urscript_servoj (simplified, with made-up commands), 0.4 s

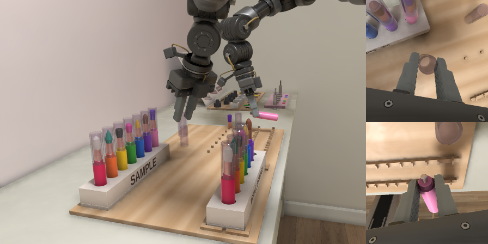R joints 101 59 -128 105 -69 15 -45, 383 -437 79, -29 11 -95, -6 -99 -10, 22. L joints 95 -9 -109 77 -54 -9 134, 572 -131 139, 32 -28 -90, -68 -74 -1, 23. Torso joints 779. Base. Camera 424 650 315, 18 -95 -24, -98 -18 -4
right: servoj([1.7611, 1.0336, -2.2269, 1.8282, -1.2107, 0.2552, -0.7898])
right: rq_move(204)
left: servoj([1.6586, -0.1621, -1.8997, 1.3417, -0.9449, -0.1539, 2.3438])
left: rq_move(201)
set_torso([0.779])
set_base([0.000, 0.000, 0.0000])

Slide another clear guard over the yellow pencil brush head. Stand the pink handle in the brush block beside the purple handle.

right: servoj([1.7776, 1.1289, -2.1398, 2.0899, -1.0697, 0.0931, -0.8290])
right: rq_move(227)
left: servoj([1.7973, 0.0562, -1.8020, 1.7593, -0.9850, -0.1076, 2.2929])
left: rq_move(208)
set_torso([0.781])
set_base([0.000, 0.000, -0.0001])
